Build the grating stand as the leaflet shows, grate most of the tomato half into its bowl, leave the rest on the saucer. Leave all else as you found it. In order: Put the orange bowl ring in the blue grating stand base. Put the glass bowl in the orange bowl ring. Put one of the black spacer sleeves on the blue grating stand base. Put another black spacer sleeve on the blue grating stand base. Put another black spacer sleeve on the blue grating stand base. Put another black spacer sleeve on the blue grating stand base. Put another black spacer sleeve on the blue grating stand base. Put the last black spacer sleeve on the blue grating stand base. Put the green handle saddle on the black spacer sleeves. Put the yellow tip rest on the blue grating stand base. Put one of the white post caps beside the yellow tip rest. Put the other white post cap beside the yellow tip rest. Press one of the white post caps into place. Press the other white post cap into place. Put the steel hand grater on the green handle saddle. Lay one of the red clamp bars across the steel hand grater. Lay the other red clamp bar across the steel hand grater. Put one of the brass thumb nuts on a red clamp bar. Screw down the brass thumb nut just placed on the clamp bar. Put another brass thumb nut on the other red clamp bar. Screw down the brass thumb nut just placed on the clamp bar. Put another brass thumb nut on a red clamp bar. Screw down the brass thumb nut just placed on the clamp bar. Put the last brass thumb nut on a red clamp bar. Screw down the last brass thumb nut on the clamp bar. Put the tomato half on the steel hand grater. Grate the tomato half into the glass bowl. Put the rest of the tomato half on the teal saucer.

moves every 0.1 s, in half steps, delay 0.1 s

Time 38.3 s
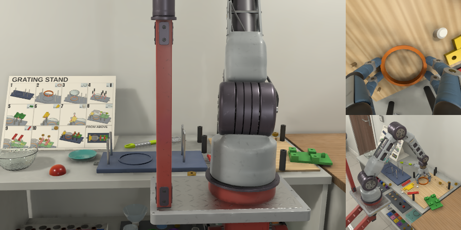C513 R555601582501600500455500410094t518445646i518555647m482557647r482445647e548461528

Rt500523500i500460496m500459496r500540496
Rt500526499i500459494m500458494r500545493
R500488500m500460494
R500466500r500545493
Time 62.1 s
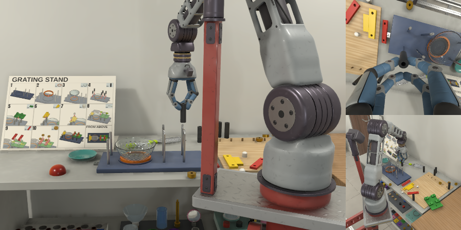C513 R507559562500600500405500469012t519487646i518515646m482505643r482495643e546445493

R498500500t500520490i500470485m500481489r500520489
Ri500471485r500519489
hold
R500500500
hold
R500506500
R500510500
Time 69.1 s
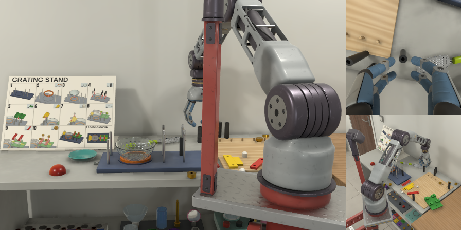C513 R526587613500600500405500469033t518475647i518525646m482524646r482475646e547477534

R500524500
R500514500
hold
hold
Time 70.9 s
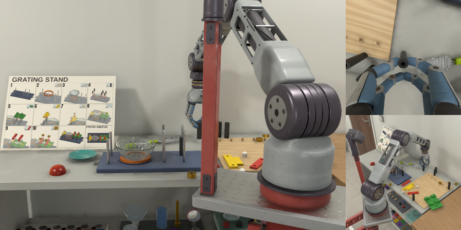C513 R525587612500600500404500472012t518486645i518514645m482505642r482495642e547476534

R461442428498566500500
R454450414498578500500
R450456408498586500500
R450458406500588500500
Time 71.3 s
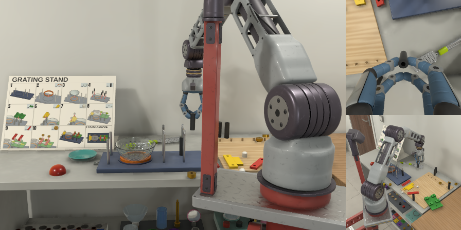C513 R518575599500600500401500514012t518486645i518514645m482505642r482495642e545464522

R450460406500590500500
R448460405498590500500
R448460405498590500500
R448460405498590500500
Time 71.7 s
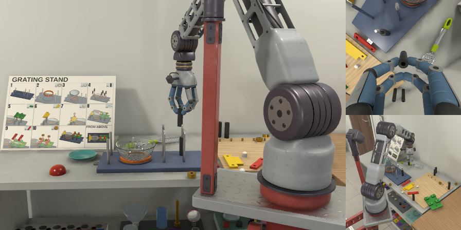C513 R507565577500600500433500574012t518486645i518514645m482505642r482495642e542452504

R450460406500590500500
R458470418498576500500
R471484441498554500500
R484498467498534500500
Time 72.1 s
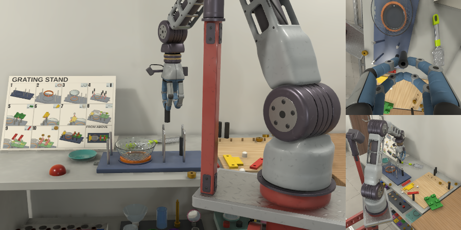C513 R498559561501600500478500598012t518486645i518514645m482505642r482495642e542447494

R491502484500518502500
hold
hold
hold
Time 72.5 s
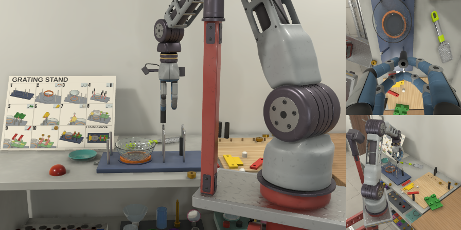C513 R496559556500600500494500600012t518486645i518514645m482505642r482495642e542446491

R500504500
R500510500
R500514500
R500514500
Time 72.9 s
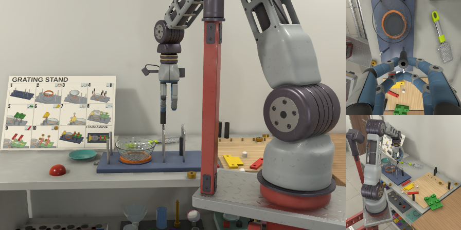C513 R496560556500600500494500600012t518486645i518514645m482505642r482495642e541446492

R500512500
R500510500
hold
hold
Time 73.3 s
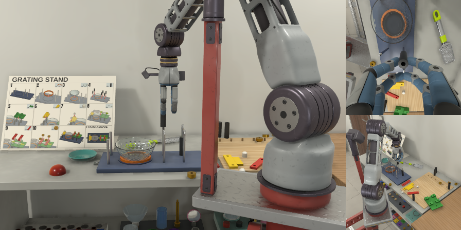C513 R496562556500600500494500600012t518486645i518514645m482505642r482495642e541446493

hold
R500514502
R500530500
R500544500
R500550498
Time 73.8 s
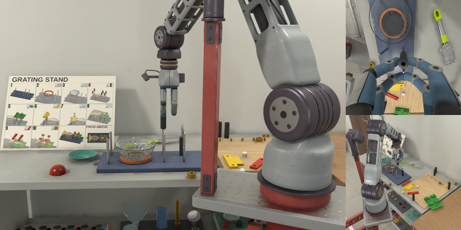C513 R496565557500600500494500600012t518487645i518515645m482505642r482495642e540447494

R500552500
R500548500
R500550500
R500548500
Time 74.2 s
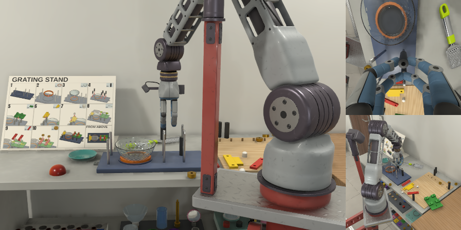C513 R496576556500600500494500600012t518487645i518515645m482505642r482495642e536451500

R500550500
R500546500
R500538500
R500526500
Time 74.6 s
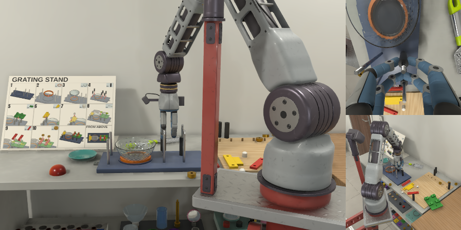C513 R496585556500600499494501600012t518487645i518515645m482505642r482495642e533454503

R500514500
R500506500
hold
hold
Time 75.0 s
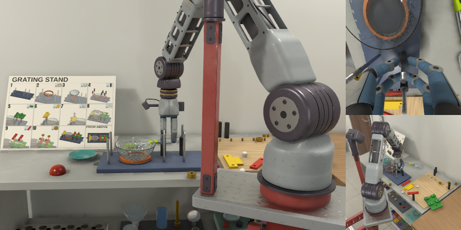C513 R496588556500600500494500600012t518487645i518515645m482505642r482495642e532456505

R500500500500500498500t500512495i500481493m500487494r500513494
Rt500499500i500499500m500499500r500501500
Ri500501500m500501500r500499500
R500502500
